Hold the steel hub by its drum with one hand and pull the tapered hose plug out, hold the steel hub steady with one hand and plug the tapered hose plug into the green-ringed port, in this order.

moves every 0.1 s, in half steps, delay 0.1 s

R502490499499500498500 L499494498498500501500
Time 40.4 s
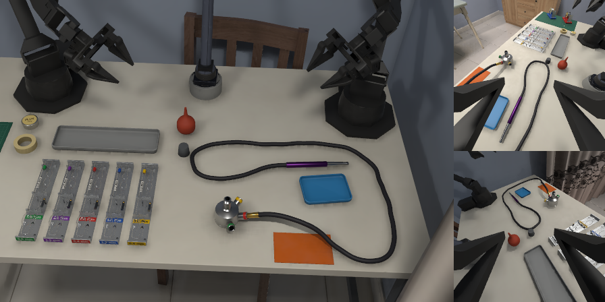C546 R443711517577555467454511412066 L558702506423558474465496594066

R512496485497500499500 L493502488492502495500
R529506463497498499500 L483514470486506485494
R553522434497496502500 L471536450478512473500
R576536407496494505500 L459554429471518462493
R590546391497494507500 L449568416464522454500
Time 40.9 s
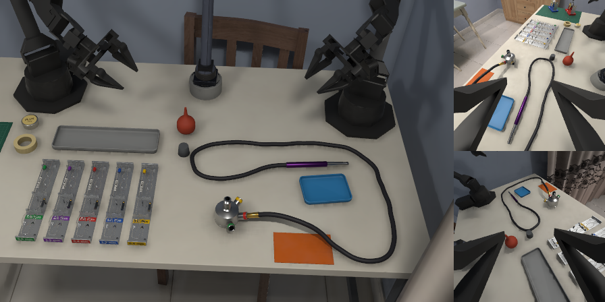C546 R448715510576557469456509411066 L555707500429564472470508595055

R599550383495492508500 L443574410462524451496
R600554385496490509500 L439578408462524448500
R601558386496488509500 L438578406462524448497
R600560389498490508500 L437580408462524448500
R603560390498490508500 L436580406461524449496
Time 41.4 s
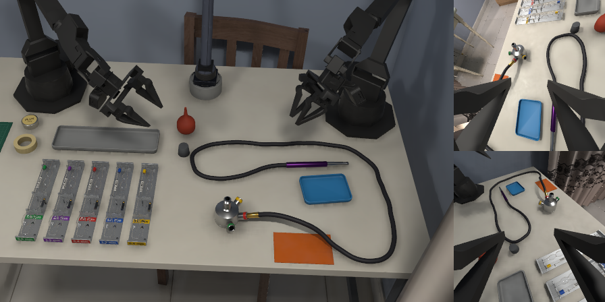C546 R466728489573562473461505408066 L545724483449579465492536593048

R604558391498490508500 L436578406461524449500
R601558391496490509500 L436578403461526449496
R600558389496490509500 L436578403461526449500
R598558390496490509500 L438580402461526449500
R598560400495490508500 L442580409463524453500
